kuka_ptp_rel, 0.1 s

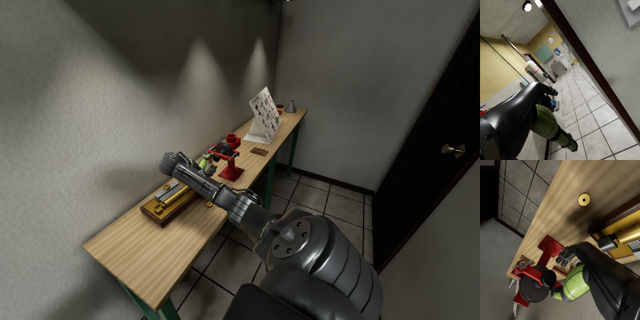R joints 41 35 -17 69 -16 -98 -101, 504 -599 147, 1 -100 1, 1 -1 -100, 48, tips 14 14 124, 23 77 125, 6 76 125, -10 40 66, -21 39 60. L joints 47 60 -16 119 46 -77 34, 532 333 342, 46 1 -89, -89 -1 -46, 72, tips 15 13 123, 15 -106 124, 6 -43 74, -10 -40 66, -22 -39 59. Torso joints 424. Base. Head -60 34. Camera 67 -76 612, 41 -72 -56, -87 -50 0

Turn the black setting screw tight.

R: PTP_REL {A1 -1.59, A2 0.76, A3 0.63, A4 2.36, A5 0.46, A6 -0.94, A7 -0.06}
R: GRIP(48.9)
L: GRIP(72.3)
